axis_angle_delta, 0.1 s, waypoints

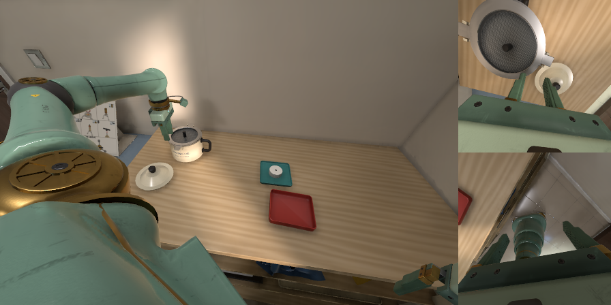R 382 -152 190, 0 0 -100, 0 -100 0, 110. L 312 659 155, -1 -1 -100, -70 -71 1, 36. Base. Head 48 42. Camera 107 62 577, 50 55 -67, 74 -67 0

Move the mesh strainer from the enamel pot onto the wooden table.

right position: 0.0 0.0 0.0
left position: 5.1 1.1 0.7; rotation: 0.02 -0.02 -1.00 21.9
base: 0.0 0.0 0.0
head: -0.2 0.0
